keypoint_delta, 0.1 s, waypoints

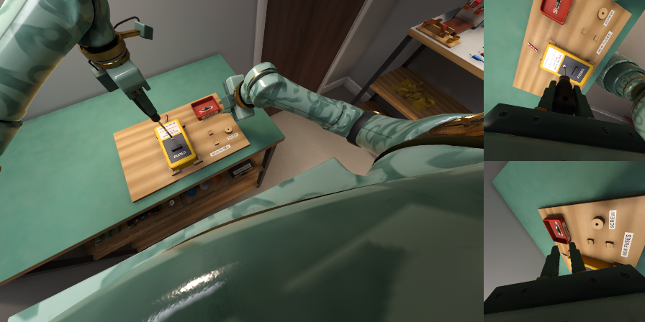R -58 414 383, -52 74 42, 30 62 -72, 20. L -242 319 298, 0 100 -1, 67 0 -75, 32. Camera 537, 0 91 41, 100 0 0

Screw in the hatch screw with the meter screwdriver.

R500500499 L502500500508500532492500468
